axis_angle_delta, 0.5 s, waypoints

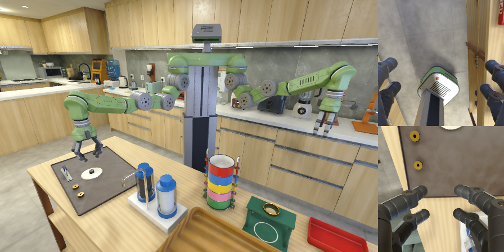R 475 -653 214, 0 1 -100, -61 79 0, 34, tips 18 -25 147, 18 25 146, -18 25 147, -18 -25 147. L 598 425 335, 0 0 -100, 60 -80 0, 115, tips 19 66 147, 18 -65 147, -18 -65 147, -18 65 147. Base. Camera 1241 -318 642, -92 15 -37, 16 99 1

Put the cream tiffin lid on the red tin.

right position: -14.1 -7.5 -12.3; rotation: 0.00 0.01 1.00 7.7; thumb: 0.0 0.0 0.0; index: 0.0 0.0 0.0; middle: 0.0 0.0 0.0; ring: 0.0 0.0 0.1
left thumb: 0.0 0.0 0.0; index: 0.0 0.0 0.0; middle: 0.0 0.0 0.0; ring: 0.0 0.0 0.0
base: 0.0 0.0 0.0
